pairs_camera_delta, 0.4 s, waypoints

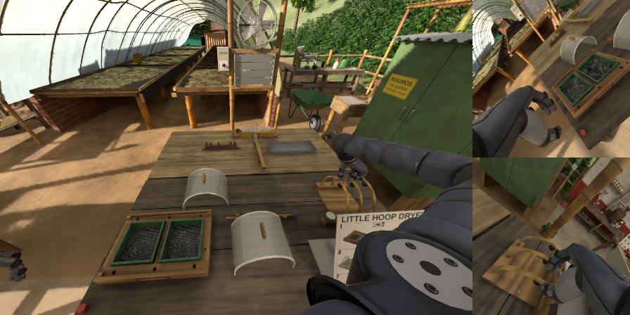R 486 89 702, 0 79 62, 100 -3 4, 24, tips 15 28 124, 24 66 125, 6 66 125, -10 40 66, -21 39 59. L -466 261 311, 0 78 62, -11 62 -78, 28, tips 15 -25 124, 24 -69 125, 6 -69 125, -10 -40 66, -22 -39 60. Base. Head -28 38. Camera 700, 0 -78 -62

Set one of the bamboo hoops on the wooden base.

R: position x=-1 y=+24 z=+19 rotation rx=+0.5 ry=+0.3 rz=-0.4 grip=-4 thumb thumb_x=+0 thumb_y=+3 thumb_z=+0 index index_x=+0 index_y=-3 index_z=+0 middle middle_x=+0 middle_y=-4 middle_z=+0 ring ring_x=+0 ring_y=+0 ring_z=+0 little little_x=+0 little_y=+0 little_z=+0 | L: position x=+0 y=+0 z=+0 thumb thumb_x=+0 thumb_y=+0 thumb_z=+0 index index_x=+0 index_y=+1 index_z=+0 middle middle_x=+0 middle_y=+0 middle_z=+0 ring ring_x=+0 ring_y=+0 ring_z=+0 little little_x=+0 little_y=+0 little_z=+0 | base forward=+0 left=+0 turn_left=+0.0
